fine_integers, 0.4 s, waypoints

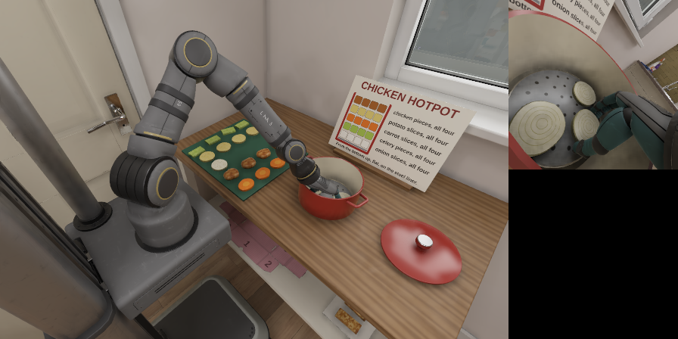R 448 -190 23, 0 0 -100, 47 -88 0, 53, tips 13 6 105, 18 72 106, 4 71 106. Base. Camera -33 -431 625, 49 56 -67, 72 -69 -4
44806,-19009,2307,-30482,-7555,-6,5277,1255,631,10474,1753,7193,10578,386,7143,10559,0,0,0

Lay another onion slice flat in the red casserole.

44817,-18968,2233,-30473,-7569,-13,5615,1267,385,10470,1759,7408,10577,380,7363,10570,-5,1,-1
